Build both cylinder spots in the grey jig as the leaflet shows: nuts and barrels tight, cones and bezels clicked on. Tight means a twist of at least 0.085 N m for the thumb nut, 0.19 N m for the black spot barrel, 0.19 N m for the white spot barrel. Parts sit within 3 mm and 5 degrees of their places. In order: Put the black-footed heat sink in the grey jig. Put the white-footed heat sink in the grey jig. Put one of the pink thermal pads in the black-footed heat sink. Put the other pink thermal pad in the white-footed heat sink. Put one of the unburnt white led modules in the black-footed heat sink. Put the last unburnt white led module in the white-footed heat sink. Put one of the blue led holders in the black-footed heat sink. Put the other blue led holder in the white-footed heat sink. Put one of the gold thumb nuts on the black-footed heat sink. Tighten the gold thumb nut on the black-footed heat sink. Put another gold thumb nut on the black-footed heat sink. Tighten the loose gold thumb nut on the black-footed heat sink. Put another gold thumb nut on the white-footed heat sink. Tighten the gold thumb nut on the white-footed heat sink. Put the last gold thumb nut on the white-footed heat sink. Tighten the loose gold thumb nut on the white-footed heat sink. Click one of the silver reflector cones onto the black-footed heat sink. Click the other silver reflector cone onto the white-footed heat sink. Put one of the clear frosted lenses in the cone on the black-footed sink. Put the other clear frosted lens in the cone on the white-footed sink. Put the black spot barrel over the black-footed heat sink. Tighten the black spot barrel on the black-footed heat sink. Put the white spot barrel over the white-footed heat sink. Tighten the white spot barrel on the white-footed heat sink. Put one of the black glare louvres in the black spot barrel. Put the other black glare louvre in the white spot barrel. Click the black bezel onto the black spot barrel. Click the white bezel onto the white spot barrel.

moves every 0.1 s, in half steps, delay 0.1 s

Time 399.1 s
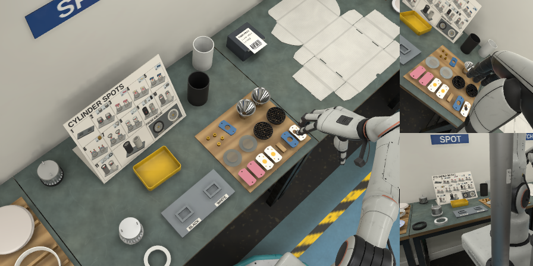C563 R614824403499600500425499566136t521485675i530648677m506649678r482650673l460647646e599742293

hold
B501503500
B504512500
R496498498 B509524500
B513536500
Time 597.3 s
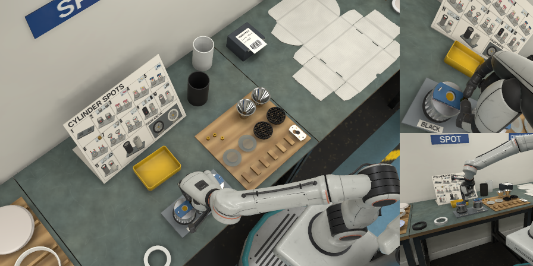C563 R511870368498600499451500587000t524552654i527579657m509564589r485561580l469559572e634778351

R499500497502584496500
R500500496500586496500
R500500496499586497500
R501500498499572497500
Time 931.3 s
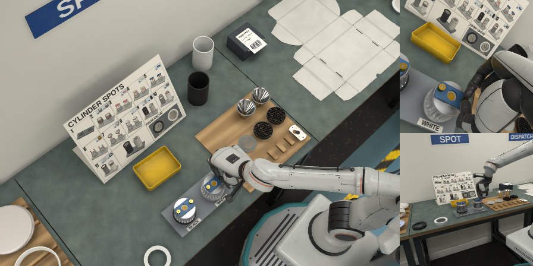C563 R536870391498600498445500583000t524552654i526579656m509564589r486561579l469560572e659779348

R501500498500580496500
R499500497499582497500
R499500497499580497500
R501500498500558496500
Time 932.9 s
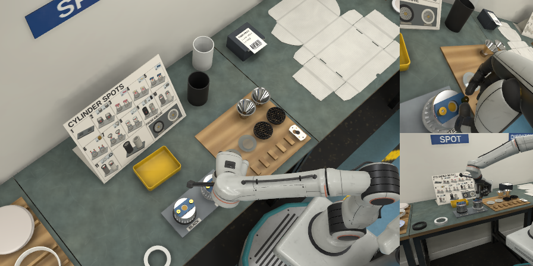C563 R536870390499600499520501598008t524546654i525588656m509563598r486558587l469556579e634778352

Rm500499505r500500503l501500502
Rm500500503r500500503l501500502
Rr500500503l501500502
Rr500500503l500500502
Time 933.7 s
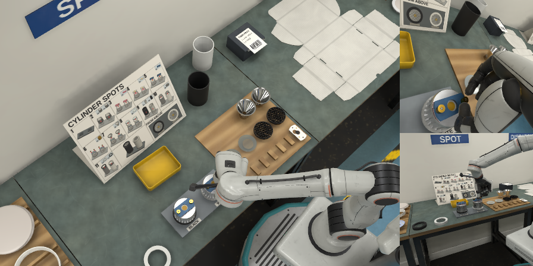C563 R536870390501600500506500600007t525546654i525588656m509562605r486557594l469555585e637778352

R503496504499418502500
R503496504499416502500
R501496503498426504500
R502496501498436504500
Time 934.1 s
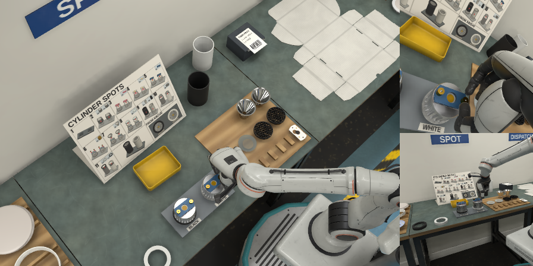C563 R536869391502600499448502585007t525546654i525588656m509562605r486557594l470556585e653778350

R502498501500444504500
R501498503500450504500
R501498503498456504500
R499498502499460502500
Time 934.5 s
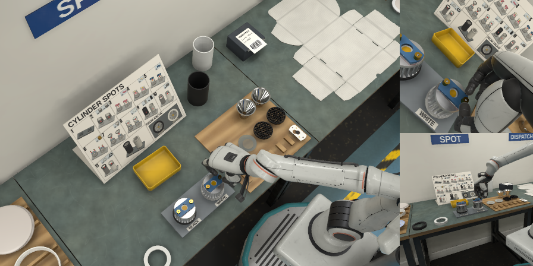C563 R536869391501600500417501556007t525546654i525588656m509562605r486557594l470556585e660780346

R499498502499460502500
R500498504499460502500
R501498503499460502500
R500500500497460501500
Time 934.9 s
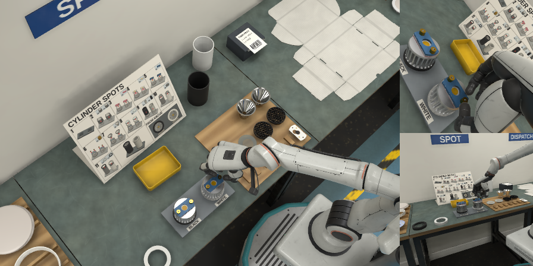C563 R535869391501600501404501528007t525546654i525588656m509562605r486557594l470556585e659780344

R499500502497460501500
R499500502497456501500
R498498499497452501500
R498498499497446501500
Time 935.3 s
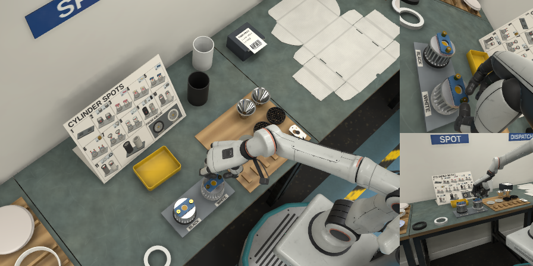C563 R535869391500600501400500495007t525546654i525588656m509562605r486557594l470556585e653779345

R497500501496442498500
R497500501496434498500
R498500499496426498500
R501500498496420498500
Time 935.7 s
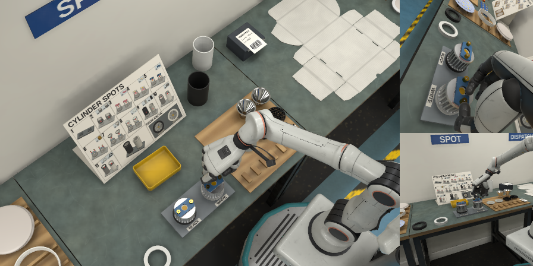C563 R534869391500600501414500449007t525546654i525588656m509562605r486557594l470556585e642778351

R501502498497416496500
R500502500497416496500
R499502497497418496500
R501504498497438496500
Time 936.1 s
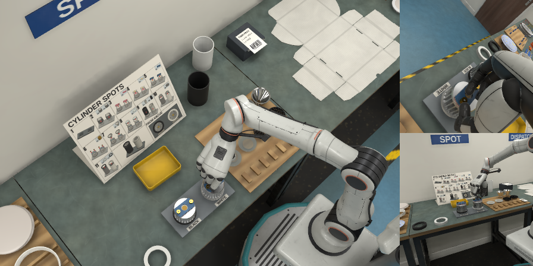C563 R534869391498600501461500408007t525546654i525588656m509562605r486557594l470556585e626780363

R501508498496464498500
R503506499498484499500
R503502499499496497500
hold
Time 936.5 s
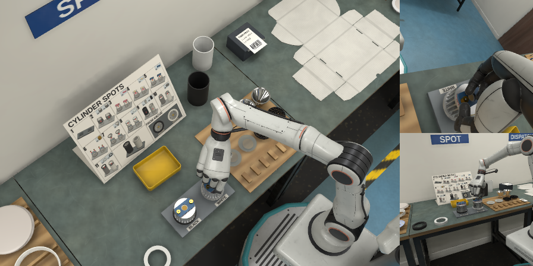C563 R534870390498600500485499401007t525546654i525588656m509562605r486557594l470556585e618782368

Rt500502500i500498500
Rt500505500i500496500
Ri500495500
Ri501495500
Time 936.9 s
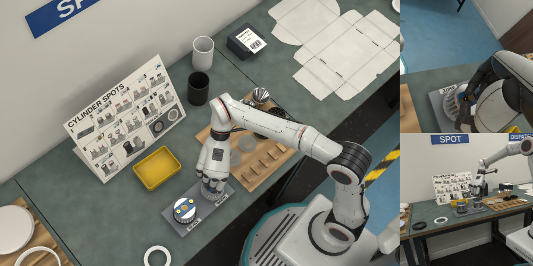C563 R534870390499600499484499401003t525549654i525585656m509562605r486557594l470556585e618783368

Rt500502500i501495500
Rt500497500i501495500
Rt500500499i500498499
Rt501507497i501494496m500500497r500500497l500500497
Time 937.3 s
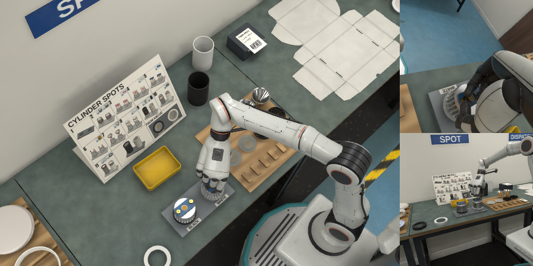C563 R534870390499600499484499401001t525549654i526580657m509562605r486557594l470556585e618783368

Rt502513494i502489493m500500495r500500496l501500496
Rt501513494i502488493r500500496
Rt501513495i502487494m500500495r500500496l501501496
R503498499500504500500m500500496r500500496
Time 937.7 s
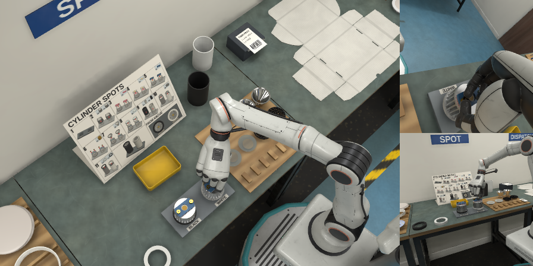C563 R534870390499600499484499401000t525552653i526579655m509562600r486557590l470556581e618783368

R502498501500528500500m500500496r500501496l501501497
R502500501500554500500t502514494m500500496r500501496l500501497
R504500502499566502500m500500496r499501496l500501497
R504500502501564503500m500500496r499501496l500501497
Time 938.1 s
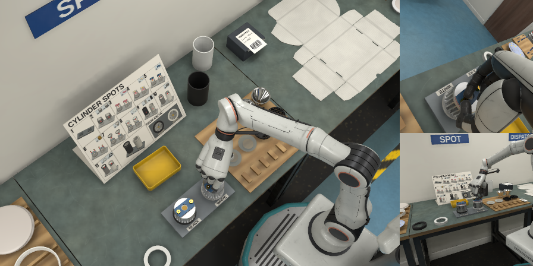C563 R534870390500600499458499409000t524551654i526579656m509562595r486558584l470557576e622781366

R504500502501540503500m500501496r499501497l500501497
hold
R502500501501502503500m500502498r500502498l500501498
hold
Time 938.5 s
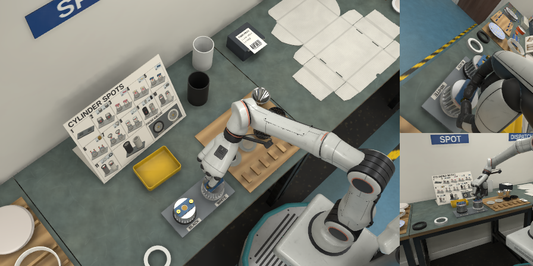C563 R534870391499600499438499422000t523552654i526579656m509563590r486559581l469559573e630779361

R502500501500506500500
R502500501500530500500r499502499
R502500501500554500500
R504500500502566501500
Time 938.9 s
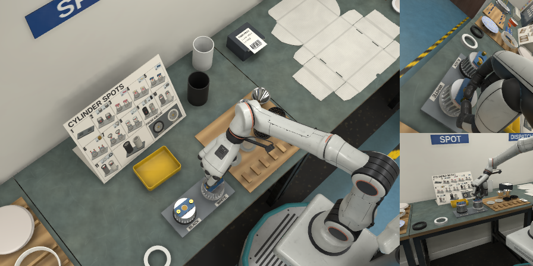C563 R534870391500600499426499432000t523552654i526579656m509564589r485561579l469559572e633778359

R504500500501564503500
R504500500501540503500
R502500501
hold
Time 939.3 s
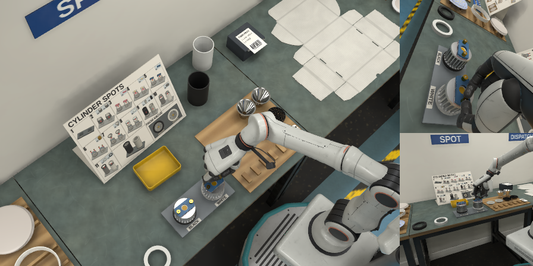C563 R534870391499600498407499464000t523552654i526579656m509564589r485561579l469559572e643778350

R500500500502500501500
hold
hold
R503500499500526500500
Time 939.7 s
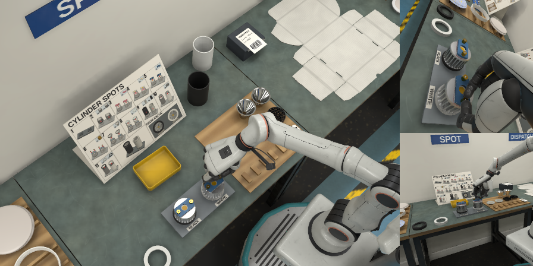C563 R534870391499600499407499464000t523552654i526579656m509564589r485561579l469559572e644778350

R504500500500552500500
R504500500500558500500
R504500500502552501500
R504500500502546501500t505514493
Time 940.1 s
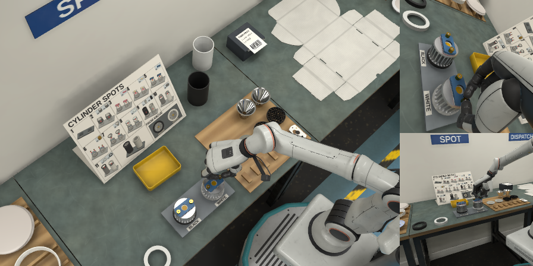C563 R535870391500600498400500498000t523552654i526579656m509564589r485561579l469559572e651778346

R503500499502530501500
hold
hold
hold
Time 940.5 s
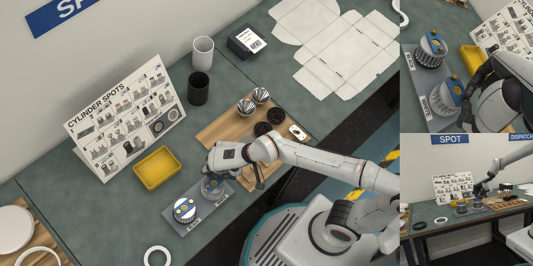C563 R535870391499600499401499515000t523552654i526579657m509564589r485561579l469559572e656779344

hold
R503500499500518500500
R503500499500536500500
R503500499500540500500
R503500499500540500500
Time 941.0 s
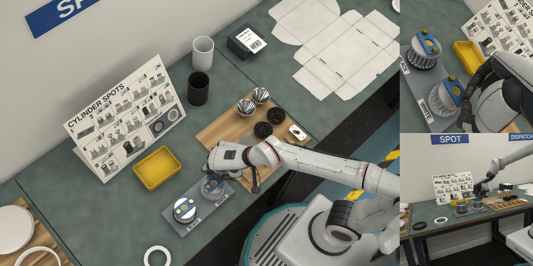C563 R535870391499600499405500532000t523552654i526579656m509564589r485561579l469559572e659780343

R503500499500540500500
R503500499500540500500
R503500499500536500500
R500500500500522500500
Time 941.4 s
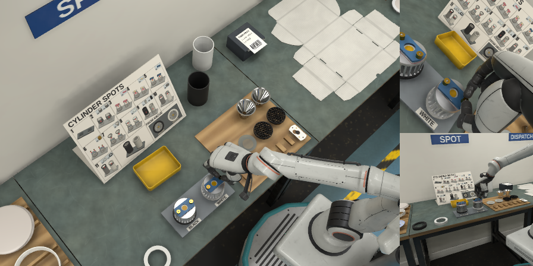C563 R536870391499600499419500558000t522552654i526579657m509564589r485561579l469559572e661780345

hold
hold
R503500499501524498500
R503502499501546498500
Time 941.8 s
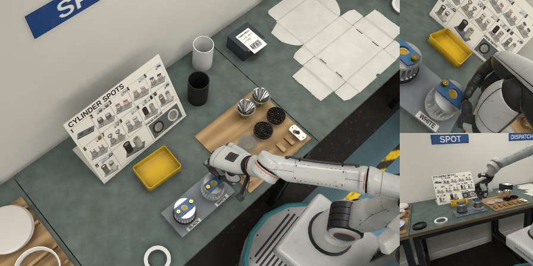C563 R536870391499600499424500565000t522552654i526579657m509564589r485561579l469559572e661780346

R501500498501558498500
R501500498501566498500t507514493i502488493
R501500498501552498500
R500500500501526498500
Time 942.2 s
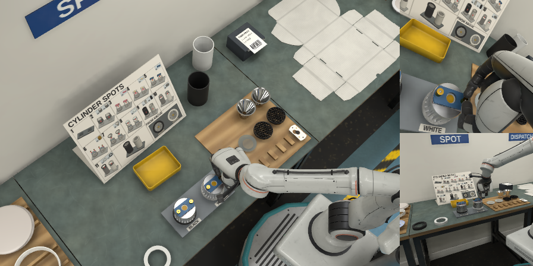C563 R536870391498600500459500591000t521552654i526579656m509564589r485561579l469559572e655779350

R500502500
hold
hold
R501502498498530499500
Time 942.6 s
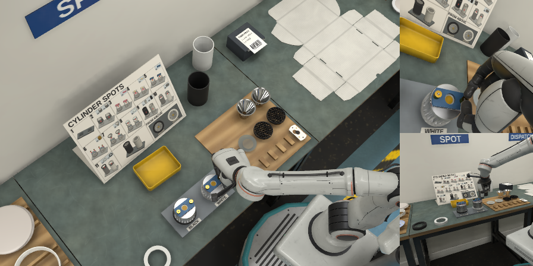C563 R536870391499600500465500594000t523552654i526579656m509564589r485561579l469559572e652778350

R502502496498558499500
R499502497500568500500
R499504497501566498500t508514493i502489495
R497504496499540497500
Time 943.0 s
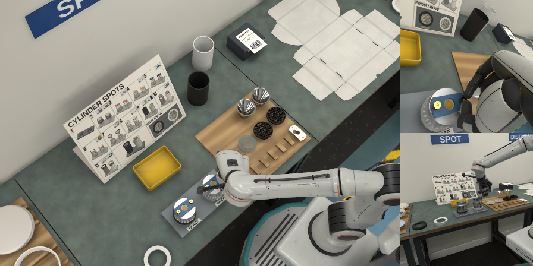C563 R536870390498600500505500600000t522552654i526578655m509564589r485561579l469559572e643778352

R496504498499514497500
hold
hold
Rt505511494i501492496
Rt502504499i500497499
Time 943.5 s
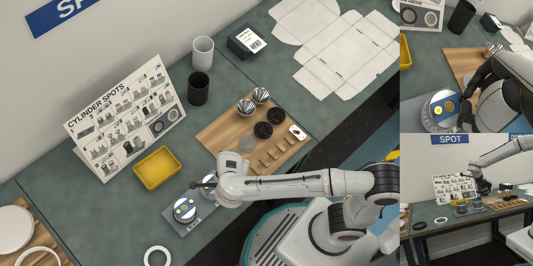C563 R536870390498600500516500599000t523552654i526579656m509564589r485561579l469559572e636778352

Rt500499500i500501500
Rt500498500
R500504500t500497500i500502500
Rt500497500i500502500
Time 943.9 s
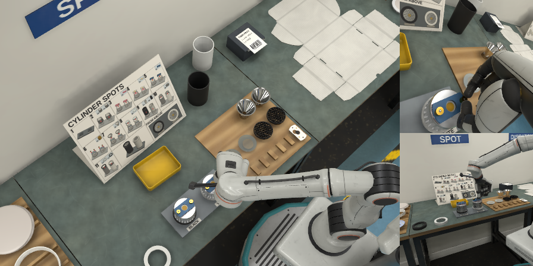C563 R536870390499600500516500599000t522551654i526580656m509564589r485561579l469559572e636778352

Rt501495500i500506500m500499502r500499502l500499502
Rt501497501i499507501m500499508
Ri499506501m500499508r500497508l501497507
Rt501500501i499502501m500500509r500498505l501499504
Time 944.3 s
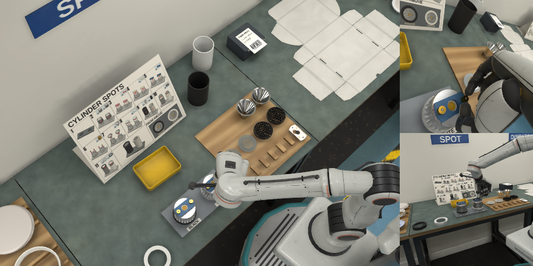C563 R536870390499600500516501599007t523546654i526587656m509563595r485560582l468558574e636778352

Rt501500500i500499500m500499507r501496506l501498507
Rm500500503r501498505l501499506
Rm500500503r500498504
Rm500500503r500500503
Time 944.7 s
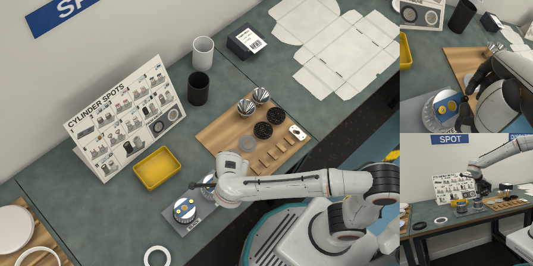C563 R536870390499600500516500599007t524546655i525588657m509562602r486556590l469556583e636778352

Rr500501502l501500501
R502498501500498500500r500501502
R501494503501484498500l500500501
R501492503499468497500
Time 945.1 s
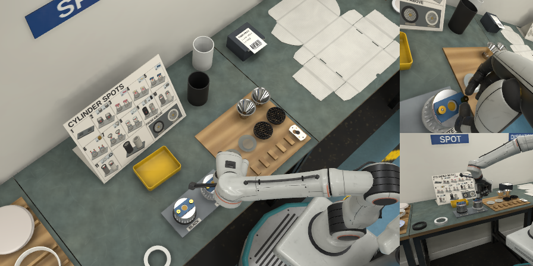C563 R536870390499600500514500599007t524546655i525587657m509562605r486556593l470556584e636778352

R501492503498452499500r500501501
R501496503500438500500
R503498504501432503500
R503498504501436503500
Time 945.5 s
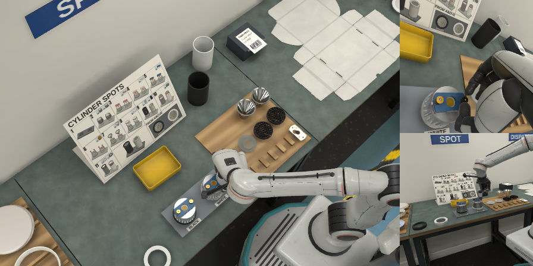C563 R536869391502600499474501597007t524546655i525587657m509562605r486557594l470556585e646778351

R502500501501450503500
R500504500500466504500
R502504501498484504500
R502500501499496502500
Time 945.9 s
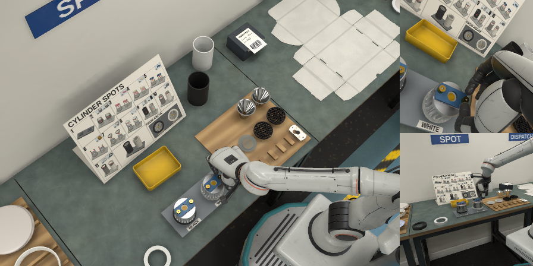C563 R536870391501600500443500582007t524546655i525587657m509562605r486557594l470556585e656779349

hold
Rt500502500i500497500
R502500501t500505500i500495500
Ri500495500
Rt500503500i500495500
